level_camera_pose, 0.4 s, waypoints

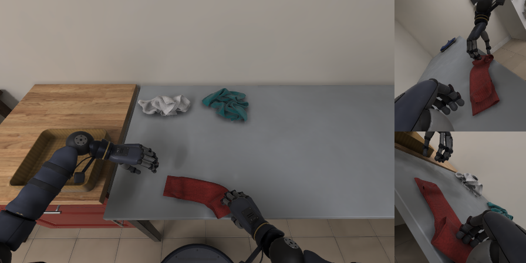R 109 651 170, -17 94 30, -46 -34 82, 44, tips 15 18 124, 21 76 125, 4 76 126, -13 77 122, -28 79 110. L -184 599 293, 34 94 0, -94 34 0, 50, tips 15 -15 124, 21 -79 126, 4 -79 125, -12 -79 122, -28 -82 109. Base. Head 0 52. Camera 1477, 0 79 62, 100 0 0
R527663292483594530454466582044t500500500i500500500m500500500r500500500l500500500 L454650323534594500406534500050t500500500i500500500m500500500r500500500l500500500 B500500500 E500500

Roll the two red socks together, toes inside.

R527663293482592534456462581033t500505500i500495500m500495499r500494500l500495500
